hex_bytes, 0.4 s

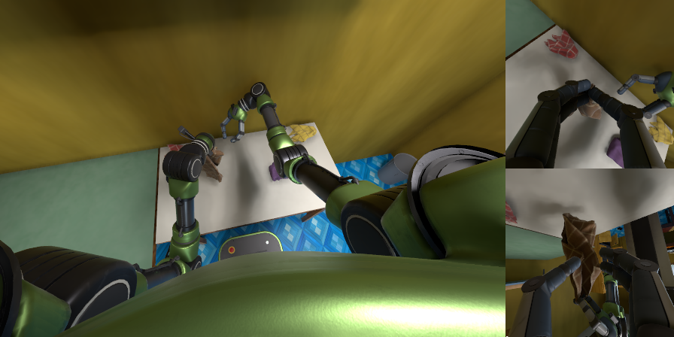R -109 635 484, -36 59 -73, 90 1 -43, 27, tips 0 -22 144, 12 22 146, -12 22 146. L -198 543 381, -29 77 57, 68 -25 69, 0, tips 0 7 145, 12 -7 147, -12 -7 146. Base. Head -11 63. Camera 853, 0 89 45, 100 0 0

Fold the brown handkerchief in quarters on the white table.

7EA7E97FD7CE7FC7DFE4B8008617E38007BC7F48007B17ED85482E84067379CA34FFF800800800800800800800800800800800800800800
